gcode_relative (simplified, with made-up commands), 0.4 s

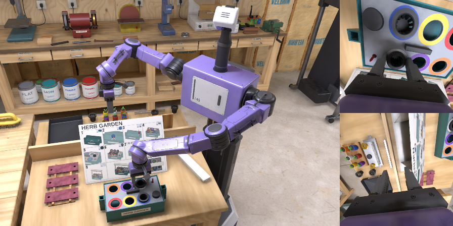R 424 -386 311, 0 1 -100, 59 81 0, 44. L 535 -74 84, 0 0 -100, 81 -59 0, 54. Base. Camera 1180 574 1152, -64 -49 -59, -63 77 4

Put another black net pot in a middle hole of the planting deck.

T1 G91 G1 X-11.1 Y-38.2 Z-22.8 A-2.1 B-2.3 C-10.5 S71.8
T2 G91 G1 X0.7 Y10.5 Z41.2 A0.0 B0.0 C0.0 S53.0
